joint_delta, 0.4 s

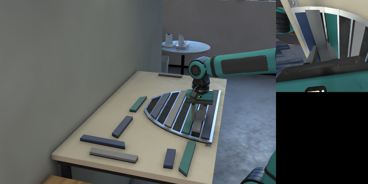R joints 17 -27 134 0 74 63, 355 -89 853, -2 0 -100, 98 18 -2, 32. Camera 70 1096 1449, 41 -84 -37, -90 -44 -1

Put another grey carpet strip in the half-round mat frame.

R505503501502495514490
